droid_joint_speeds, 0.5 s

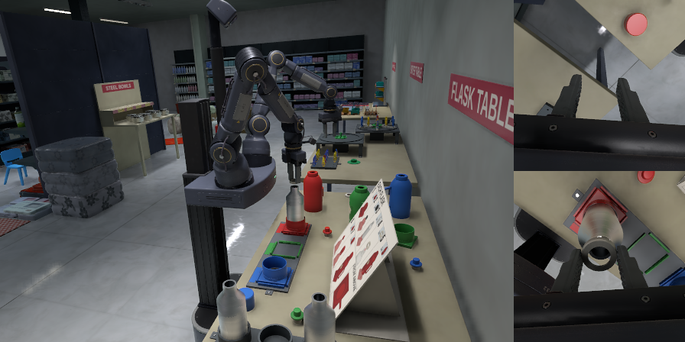R joints -7 27 25 131 -43 44 21, 300 -90 235, 0 0 -100, 71 -71 0, 40. L joints 29 13 3 101 -22 59 -70, 389 418 306, 0 0 -100, -82 -57 0, 41. Torso joints 584. Base. Camera 572 -1365 690, -30 90 -30, 95 30 -6

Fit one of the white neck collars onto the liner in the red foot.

[0.00, 0.02, -0.03, 0.03, -0.04, -0.05, 0.02, 0.70, 0.00, 0.00, 0.00, 0.00, 0.00, 0.00, 0.00, 0.63, 0.000, 0.000, 0.000, 0.000]
